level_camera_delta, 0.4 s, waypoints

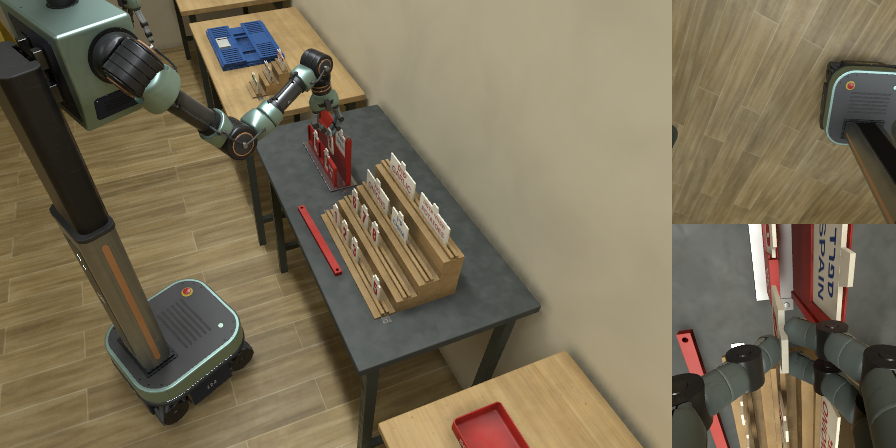R -23 930 1332, 14 99 5, 92 -15 36, 0, tips 0 -9 145, 12 8 146, -12 7 146. L -701 804 1753, 0 100 0, 71 0 -70, 126, tips 0 75 145, 12 -74 147, -12 -74 147. Base. Camera 1983, 0 71 70, 100 0 0

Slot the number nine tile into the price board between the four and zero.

R468536604499500503500t500507497i500495498m500494497 L500500500 B500500500
